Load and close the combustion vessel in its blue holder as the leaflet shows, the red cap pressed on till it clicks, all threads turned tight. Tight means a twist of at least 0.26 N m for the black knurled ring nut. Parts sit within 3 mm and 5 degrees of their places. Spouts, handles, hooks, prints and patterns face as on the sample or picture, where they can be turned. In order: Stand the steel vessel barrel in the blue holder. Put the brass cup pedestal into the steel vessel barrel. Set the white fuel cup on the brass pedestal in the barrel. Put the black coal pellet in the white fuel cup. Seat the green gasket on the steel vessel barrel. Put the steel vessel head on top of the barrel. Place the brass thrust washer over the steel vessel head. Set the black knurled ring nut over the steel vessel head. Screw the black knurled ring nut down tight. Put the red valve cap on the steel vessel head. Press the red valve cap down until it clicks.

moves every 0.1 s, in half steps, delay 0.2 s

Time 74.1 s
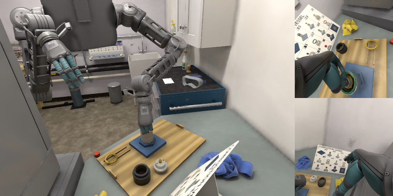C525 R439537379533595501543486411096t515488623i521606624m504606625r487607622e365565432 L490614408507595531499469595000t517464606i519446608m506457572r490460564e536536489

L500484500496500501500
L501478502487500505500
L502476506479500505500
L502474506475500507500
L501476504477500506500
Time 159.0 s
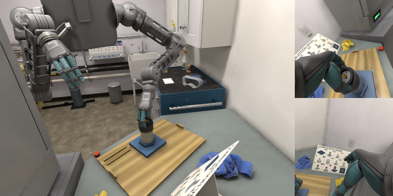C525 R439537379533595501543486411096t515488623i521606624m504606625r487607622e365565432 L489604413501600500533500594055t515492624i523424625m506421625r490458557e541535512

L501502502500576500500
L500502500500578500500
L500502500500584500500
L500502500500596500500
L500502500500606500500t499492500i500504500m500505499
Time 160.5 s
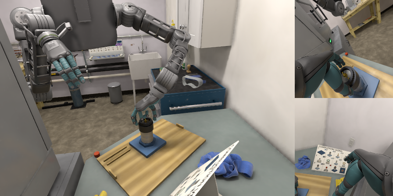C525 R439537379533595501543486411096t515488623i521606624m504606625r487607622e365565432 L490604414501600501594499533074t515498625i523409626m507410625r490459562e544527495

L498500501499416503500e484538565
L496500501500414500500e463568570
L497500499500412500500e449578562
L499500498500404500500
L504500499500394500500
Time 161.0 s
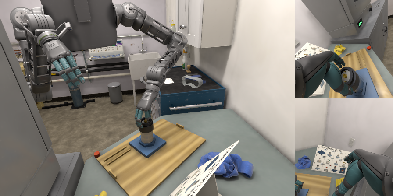C525 R439537379533595501543486411096t515488623i521606624m504606625r487607622e365565432 L489604414500600500545500589072t515497625i523409626m507410625r490459566e542533511

L504500499499386498500
L503502497501382497500
L503502497502380499500t500496500i500503500m500505500
L504504499502378499500e377576458
L503502501502402499500t500496500i500504500m500505500
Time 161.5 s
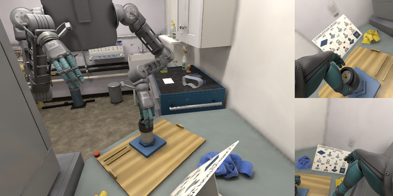C525 R439537379533595501543486411096t515488623i521606624m504606625r487607622e365565431 L490604414499600500464500593072t515497625i523409626m507410625r490459566e524553518

L498502501501448497500t500496500i500504500m500505500
Lt500496500m500505500
L501502502502498499500t500496500i500504500m500505500
Lt500501500i500504500m500505500
Li500504500m500501500
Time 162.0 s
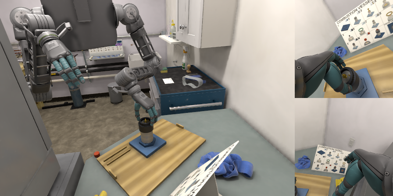C525 R439537379533595501543486411096t515488623i521606624m504606625r487607622e365565432 L490604413500600499415501553061t515492625i523415626m506418626r490459566e505564511

Li500504500
Li500504500
L498502501500526500500i500505500
L499502498500570500500i500505500
L500502500500604500500t500498500i500501500m500502500e607440539
L498500501500618500500t500492500i500503499m500504499r500500499
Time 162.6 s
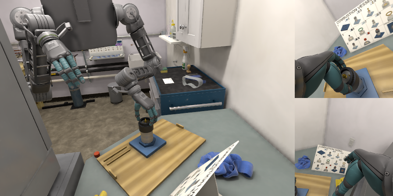C525 R439537379533595501543486411096t515488623i521606624m504606625r487607622e365565432 L490604413500600499418500557058t515493625i523421626m506419626r490459566e506564512

L496500501500620500500t499485499i500505499m500506498r500500497
L496500501500618500500t499484499i500506499m500507498
L497500503499610503500t499484499i500507499m500509498r500500497
L499500503499600503500r500500497
L500500500499592503500t500485499e550434455
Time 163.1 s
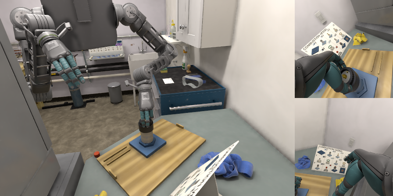C525 R439537379533595501543486411096t515488623i521606624m504606625r487607622e365565432 L489604413501600501500499600055t516492624i524423625m507420625r490459563e531546517

L500500500500588500500t501485499r500500497
L502500499500584500500
L499500498500584500500r500499497
L500500500498592501500
L500500500498604501500t499486499m499508498
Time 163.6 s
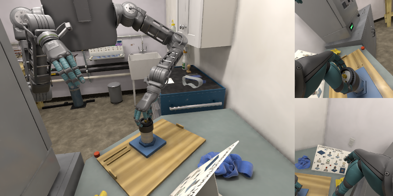C525 R439537379533595501543486411096t515488623i521606624m504606625r487607622e365565432 L489605414501600500572499570055t516491624i524423625m507420625r490459559e542532507

L500500500500614500500t499494500i500503500m500504500
L499500498500618500500t500501500i500499500m500499500r500501501
L501498497501588502500t500503500i500497500m500497500
L501496497501544502500t499505500i500496500m500495500
L501496497502480499500t498508500i499488500m500491500r500500503e510494511
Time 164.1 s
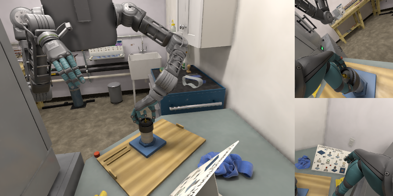C525 R439537379533595501543486411096t515488623i521606624m504606625r487607622e365565432 L489605414501600500600499499056t517492625i524423625m507420625r490458557e538534489

L502498499502426499500t498505500r500500505
L503500501502392499500t498500500r500501506
L501500502500384500500i500498500
L497498499500388500500r500500503
L497498499499396503500e501510578
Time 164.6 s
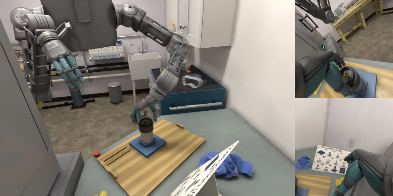C525 R439537379533594501543486411096t515488623i521606624m504606625r487607622e365565431 L490604414501600500599499512074t516499625i523410625m507411625r490460563e540533494

L496498499499402503500e475544581
L496500501498404501500e446574582
L500500500500402500500e433578570
L502500499500394500500
L503500497499386498500
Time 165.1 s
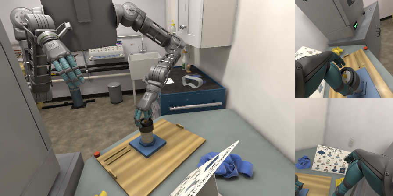C525 R439537379533595501543486411096t515488623i521606624m504606625r487607622e365565432 L489604414500600500553500585072t515497625i524410625m507410625r490460566e538539514

L503500497499380498500
L503500497502378499500t500499500i500502500m500502500
L504500499502378499500t500496500i500505500m500505500
L504502499501380497500
L502502499501412497500t500496500i500505500m500505500e402536455
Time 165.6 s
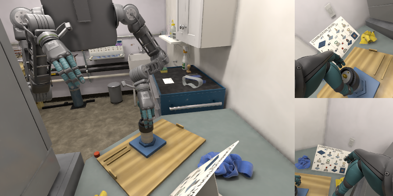C525 R439537379533595501543486411096t515488623i521606624m504606625r487607622e365565432 L490604413499600500460500592072t515497625i524410625m507410625r490460566e513560522

L498502501501456497500t500496500i500505500m500505500
Lt500502500i500505500m500505500
Li500505500m500505500
Li500505500m500505500
Lt500501500i500505500m500505500
